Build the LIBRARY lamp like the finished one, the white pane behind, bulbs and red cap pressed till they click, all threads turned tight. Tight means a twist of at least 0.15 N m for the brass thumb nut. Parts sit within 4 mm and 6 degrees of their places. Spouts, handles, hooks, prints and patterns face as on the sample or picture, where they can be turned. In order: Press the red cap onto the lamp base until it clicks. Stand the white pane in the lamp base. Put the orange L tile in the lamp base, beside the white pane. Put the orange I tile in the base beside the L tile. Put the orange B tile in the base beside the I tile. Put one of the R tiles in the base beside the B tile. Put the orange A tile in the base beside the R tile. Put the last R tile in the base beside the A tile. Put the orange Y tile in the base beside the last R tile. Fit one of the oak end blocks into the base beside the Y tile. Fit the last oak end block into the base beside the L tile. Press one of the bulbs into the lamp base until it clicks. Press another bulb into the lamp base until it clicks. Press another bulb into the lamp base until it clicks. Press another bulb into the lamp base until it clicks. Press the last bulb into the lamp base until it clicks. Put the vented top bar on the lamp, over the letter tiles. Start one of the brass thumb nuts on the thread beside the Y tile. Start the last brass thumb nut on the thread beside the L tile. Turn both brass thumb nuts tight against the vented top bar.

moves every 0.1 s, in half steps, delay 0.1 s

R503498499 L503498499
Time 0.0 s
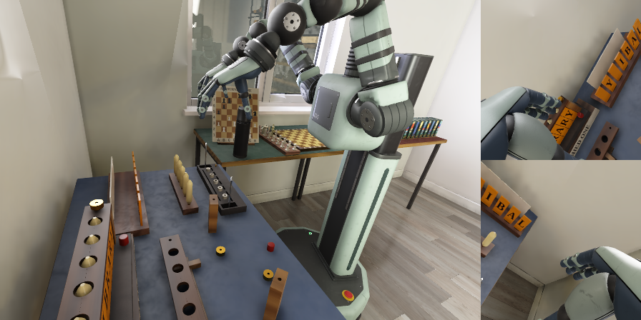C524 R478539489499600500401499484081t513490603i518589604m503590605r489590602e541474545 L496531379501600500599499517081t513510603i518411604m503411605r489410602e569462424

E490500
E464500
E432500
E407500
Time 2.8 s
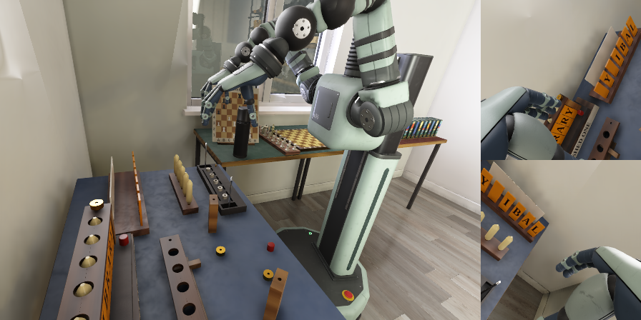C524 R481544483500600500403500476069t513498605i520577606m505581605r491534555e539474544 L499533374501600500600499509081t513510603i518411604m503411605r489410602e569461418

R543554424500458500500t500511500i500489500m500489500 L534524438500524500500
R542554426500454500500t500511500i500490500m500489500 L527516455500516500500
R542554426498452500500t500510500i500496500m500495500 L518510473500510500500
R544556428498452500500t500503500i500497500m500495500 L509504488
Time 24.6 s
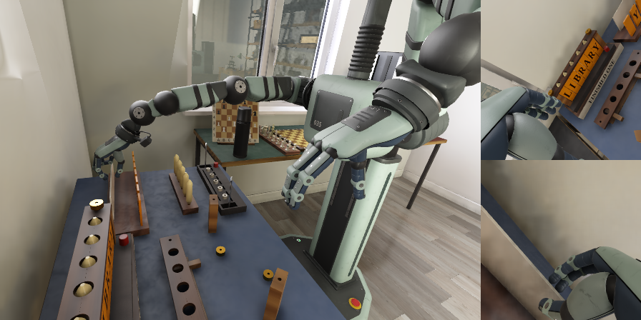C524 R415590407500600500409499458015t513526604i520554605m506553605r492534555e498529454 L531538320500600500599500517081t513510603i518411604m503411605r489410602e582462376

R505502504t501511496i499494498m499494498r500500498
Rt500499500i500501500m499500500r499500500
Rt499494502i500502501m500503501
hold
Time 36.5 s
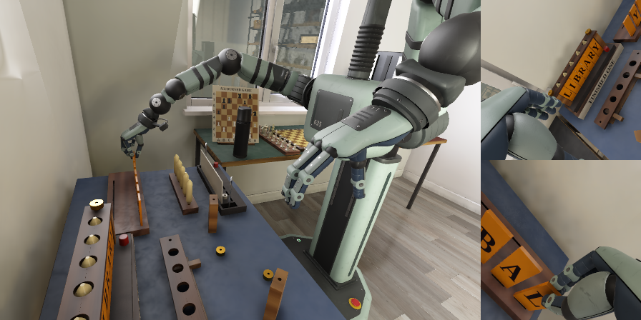C524 R415590445499600500409499458001t513530605i520543606m505544605r491534554e491510490 L531538320500600500599500517081t513510603i518411604m503411605r489410602e582461376

R502492501t502517494i498492496m499492497r500500498
R502482501r500500498
R502474501t502515495r500500498
R504472501
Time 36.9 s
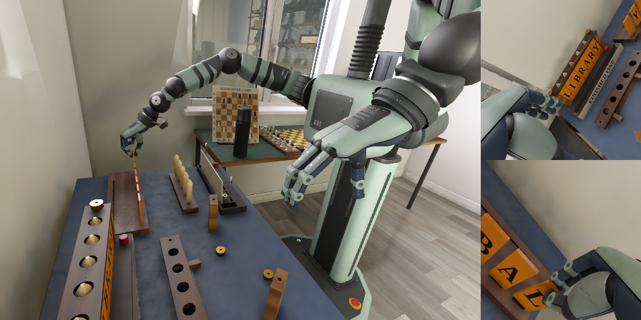C524 R415588445499600500409499458000t513531604i520544605m506544605r491534551e492509490 L531538320500600500599500517081t513510603i518411604m503411605r489410602e582461376

R504478501t502516494r500501498
hold
hold
R500498500r500501498
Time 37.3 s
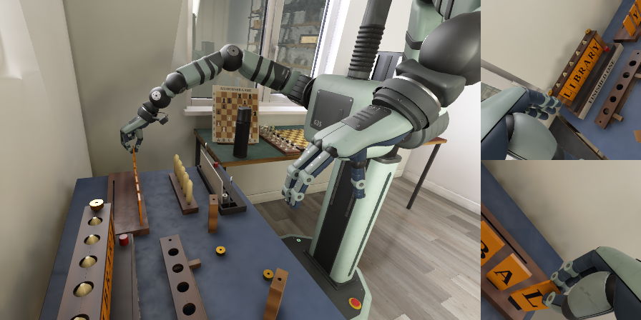C524 R415585445499600500409499458000t513531604i520544605m506544606r491535549e492506491 L531538320500600500599500517081t513510603i518411604m503411605r489410602e582461376

hold
hold
R502480501
R502458501
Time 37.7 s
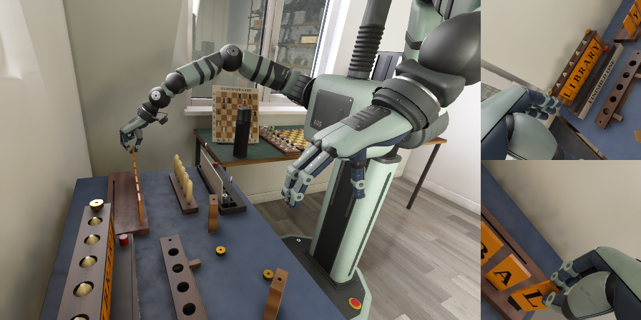C524 R415585445499600500409499458000t513531604i520544605m506544606r491536547e492507490 L531538320500600500599500517081t513510603i518411604m503411605r489410602e582461376

R502430501
R506412500
R523404493502500501500e521452507
R545414486
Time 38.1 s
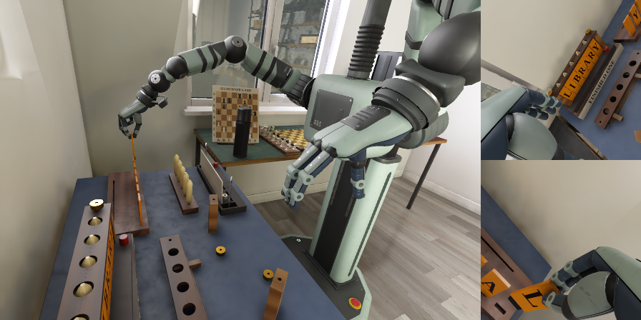C524 R415572445499600500409499458000t513531604i520544605m506544606r491536547e495499491 L531538320500600500599500517081t513510603i518411604m503411605r489410602e582461376

R573444478
R592476472502500501500
R602496467
R604502468501500503500
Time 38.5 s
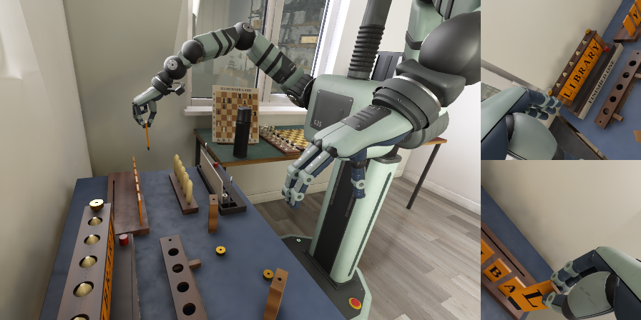C524 R429559441498600501409499458000t513531604i520544605m506544606r491536547e501488496 L531538320500600500599500517081t513510603i518411604m503411605r489410602e582461376

R604504468
R604504468502500501500
R604504468502500501500
R604504468502500501500
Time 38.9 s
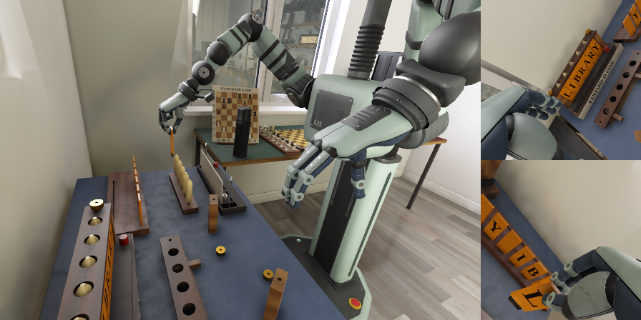C524 R454561433496600502409497458000t513531604i520544605m506544606r491536547e507481496 L531538320500600500599500517081t513510603i518411604m503411605r489410602e582462376

R602504467502500501500
R602504467
R604504468502500501500
R603504469501500503500e529480444
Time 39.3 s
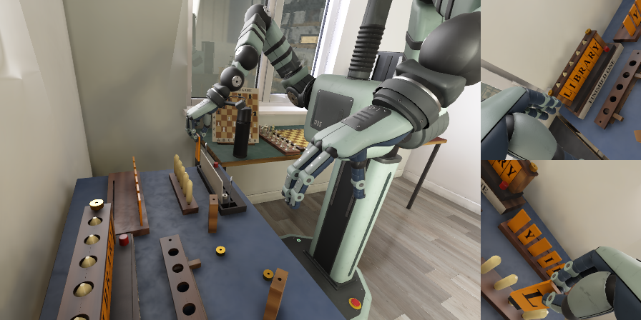C524 R476562425495600503409497458000t513531604i520544605m506544606r491536547e513474489 L531538320500600500599500517081t513510603i518411604m503411605r489410602e582462376

R601508469
R597516469502500501500
R582540475
R561566483
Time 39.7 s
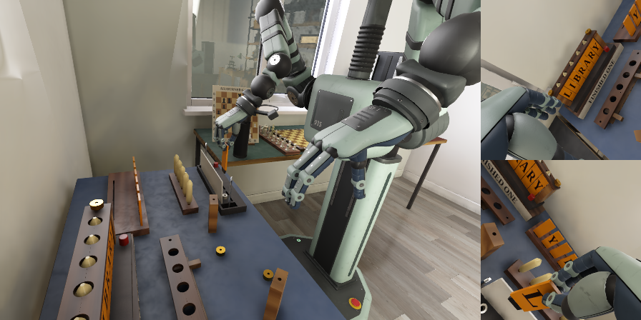C524 R495564419493600504409496458000t513531604i520544605m506544606r491536547e520470475 L531538320500600500599500517081t513510603i518411604m503411605r489410602e582462376

R535580491500500500500
R513578498
R503560503
R501538504i498492497m499492495
